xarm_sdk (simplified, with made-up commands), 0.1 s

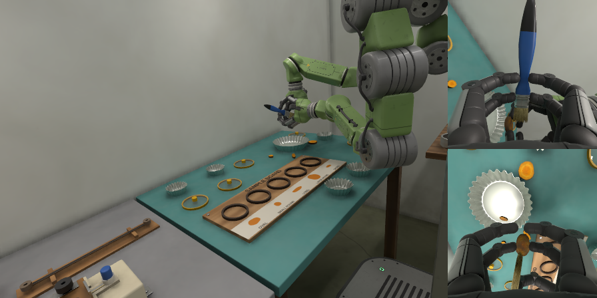R 482 -70 129, 0 0 -100, -99 -11 0, 7, tips 18 -13 128, 18 10 126, -18 18 129, -18 -17 129. L 500 20 197, 99 -6 -10, 6 -43 90, 10, tips 18 15 130, 18 -11 130, -18 -18 130, -18 19 130. Base. Camera -169 890 413, 75 -59 -30, -65 -74 -15
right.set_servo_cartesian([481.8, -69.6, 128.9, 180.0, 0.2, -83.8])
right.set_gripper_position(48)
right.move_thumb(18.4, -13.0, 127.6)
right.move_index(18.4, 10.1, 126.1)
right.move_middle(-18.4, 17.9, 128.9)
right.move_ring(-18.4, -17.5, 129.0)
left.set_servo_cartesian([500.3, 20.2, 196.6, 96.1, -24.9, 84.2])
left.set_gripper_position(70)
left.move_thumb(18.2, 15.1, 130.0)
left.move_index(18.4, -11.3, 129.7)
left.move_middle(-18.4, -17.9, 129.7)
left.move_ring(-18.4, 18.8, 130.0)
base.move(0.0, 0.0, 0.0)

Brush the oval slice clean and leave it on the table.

right.set_servo_cartesian([481.5, -69.2, 129.2, 180.0, 0.2, -83.8])
right.set_gripper_position(44)
right.move_thumb(18.4, -13.5, 127.2)
right.move_index(18.4, 10.4, 125.9)
right.move_middle(-18.4, 10.7, 125.5)
right.move_ring(-18.4, -10.2, 125.7)
left.set_servo_cartesian([497.5, 12.6, 190.3, 93.4, -24.8, 84.0])
left.set_gripper_position(0)
left.move_thumb(18.4, 10.2, 127.2)
left.move_index(16.4, -1.2, 123.7)
left.move_middle(-20.4, -10.0, 125.9)
left.move_ring(-20.4, 8.8, 126.0)
base.move(0.0, 0.2, 0.0)
